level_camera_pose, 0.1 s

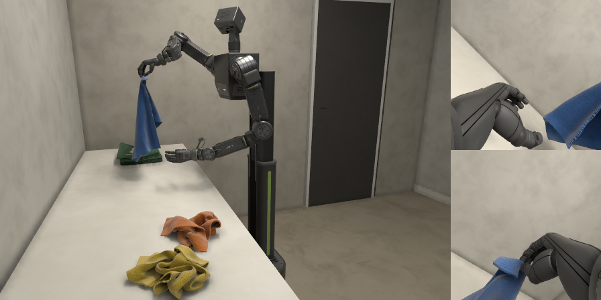R -430 10 1691, -42 91 -5, -90 -42 -10, 0, tips 11 40 100, 17 52 106, 5 53 106, -11 45 103, -23 47 92. L -283 392 1566, -75 3 66, 66 0 75, 53, tips 13 -6 104, 18 -72 105, 3 -72 105, -11 -73 103, -23 -74 92. Base. Camera 1372, 0 24 97, 100 2 0
R393503673458591495410458490000t500500500i500500500m500500500r500500500l500500500 L429598641425503566566500575053t500500500i500500500m500500500r500500500l500500500 B500500500

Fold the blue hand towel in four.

Rt507527481i499476489m499487494 Lm500499500r500499500
